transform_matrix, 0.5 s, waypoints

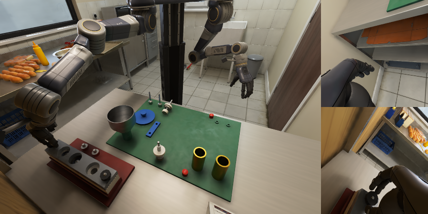R 478 -657 922, 0 0 -100, -67 -74 0, 30, tips 14 24 124, 24 69 125, 5 69 125, -10 43 55, -22 42 51. L 302 269 833, -9 0 -100, -100 0 9, 96, tips 15 12 123, 21 -106 124, 4 -106 125, -13 -107 122, -28 -104 102. Base. Camera 898 -341 1321, -76 17 -63, 26 96 -6
right matrix: 0.740 -0.673 0.003 0.478 -0.673 -0.740 -0.003 -0.657 0.004 0.000 -1.000 0.922; gripper: 0.030; thumb: 0.014 0.024 0.124; index: 0.024 0.069 0.125; middle: 0.005 0.069 0.125; ring: -0.010 0.043 0.055; little: -0.022 0.042 0.051
left matrix: -0.003 -0.996 -0.090 0.302 -1.000 0.003 0.001 0.269 -0.001 0.090 -0.996 0.833; gripper: 0.096; thumb: 0.015 0.012 0.123; index: 0.021 -0.106 0.124; middle: 0.004 -0.106 0.125; ring: -0.013 -0.107 0.122; little: -0.028 -0.104 0.102
base: 0.000 0.000 0.000

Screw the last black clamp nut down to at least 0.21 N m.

right matrix: 0.984 -0.178 0.000 0.477 -0.178 -0.984 -0.003 -0.656 0.001 0.003 -1.000 0.922; gripper: 0.032; thumb: 0.015 0.023 0.125; index: 0.024 0.070 0.125; middle: 0.006 0.070 0.125; ring: -0.010 0.042 0.060; little: -0.022 0.041 0.055
